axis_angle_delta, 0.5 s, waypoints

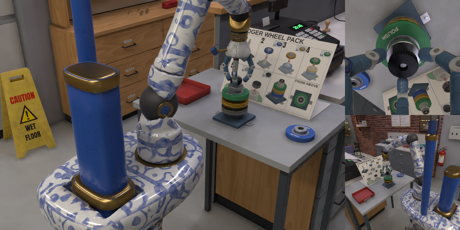R 490 18 165, 0 0 -100, 91 42 0, 51, tips 0 -34 146, 29 17 147, -29 17 147. Base. Camera -687 -736 726, 66 60 -45, 67 -74 -2

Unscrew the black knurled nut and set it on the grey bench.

position: 0.0 0.0 0.1; rotation: 0.00 0.00 -1.00 65.2; gripper: 4.2; thumb: 0.0 0.4 0.0; index: -0.4 -0.2 0.0; middle: 0.4 -0.3 0.0
base: 0.0 0.0 0.0
